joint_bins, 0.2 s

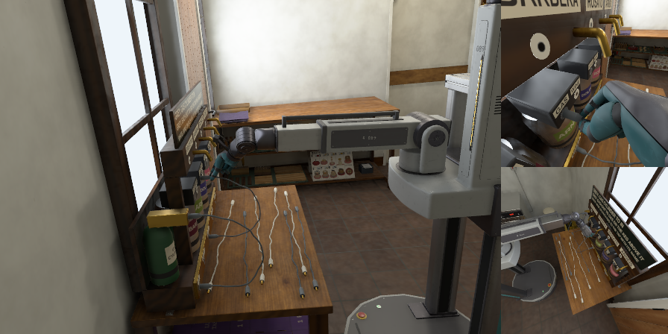R joints -2 93 128 -37 -61 112, 799 -64 298, 62 11 -78, 8 -99 -8, 0, tips 10 43 121, 16 60 122, 6 37 78, -8 29 68, -17 31 59. Torso joints 686. Base. Camera 620 1231 798, 2 -94 -34, -100 1 -8

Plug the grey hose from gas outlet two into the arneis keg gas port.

129 128 125 128 128 128 37 128 114 130 127 139 130 128 128 129 128 129 133 128 128 130 128 128 128 128
